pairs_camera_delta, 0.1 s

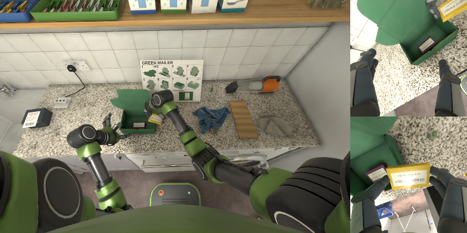R -117 9 875, 2 50 86, 95 25 -17, 79, tips 0 -47 145, 12 49 147, -12 49 147. L -297 50 759, -1 -33 94, 67 70 25, 126, tips 0 76 146, 12 -74 147, -12 -74 147. Base. Head 0 60. Camera 895, 0 -50 -87

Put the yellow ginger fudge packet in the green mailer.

R: position x=-89 y=+2 z=+8 rotation rx=-0.1 ry=-6.9 rz=-11.0 grip=-15 thumb thumb_x=+0 thumb_y=+22 thumb_z=-3 index index_x=+0 index_y=-20 index_z=-1 middle middle_x=+0 middle_y=-18 middle_z=+0 | L: position x=+0 y=+0 z=+0 rotation rx=+0.0 ry=+0.1 rz=+0.0 thumb thumb_x=+0 thumb_y=+0 thumb_z=+0 index index_x=+0 index_y=+1 index_z=+0 middle middle_x=+0 middle_y=+0 middle_z=+0
